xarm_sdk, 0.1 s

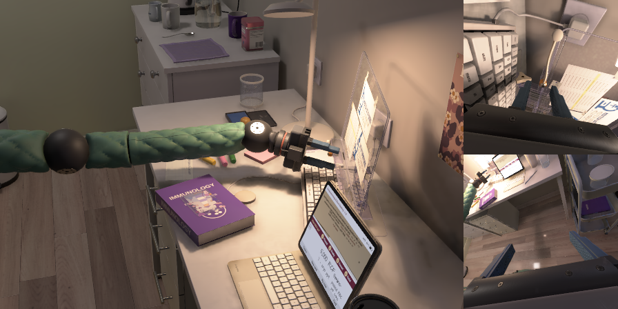R 507 -515 238, 61 45 -65, 39 -89 -25, 110. L 1263 457 93, 95 -28 -16, 16 -1 99, 38. Camera 1032 -911 860, -2 87 -48, 100 2 0
right.set_servo_cartesian([507.3, -515.3, 237.8, -159.0, -45.6, 8.5])
right.set_gripper_position(850)
left.set_servo_cartesian([1263.5, 456.9, 93.4, 99.1, 2.2, 74.0])
left.set_gripper_position(294)

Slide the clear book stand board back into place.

right.set_servo_cartesian([507.4, -515.1, 237.8, -159.1, -45.6, 8.4])
left.set_servo_cartesian([1267.5, 455.2, 92.7, 98.1, 2.2, 74.4])
